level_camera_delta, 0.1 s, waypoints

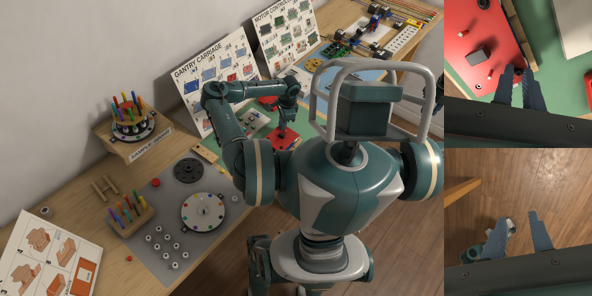R 809 971 956, -1 100 0, 96 1 -27, 30. L 240 1037 944, -1 100 2, -16 -2 99, 14. Base. Camera 1946, 0 78 62, 100 0 0

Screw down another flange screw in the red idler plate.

R499500500500500500500 L500499500500398499500 B500500500
